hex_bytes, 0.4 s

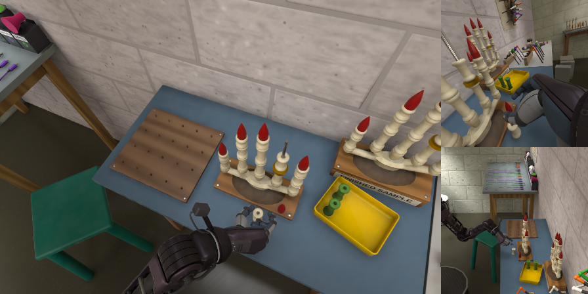R 40 573 171, 32 57 76, 92 0 -39, 16, tips 13 19 104, 13 59 105, 6 36 62, -8 34 55, -18 32 50. Base. Camera 672, -7 86 51, 100 8 0

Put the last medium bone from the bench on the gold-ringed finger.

5EC7D083D8398027D4CB8800800800800800800800800800800800800800800800800800800
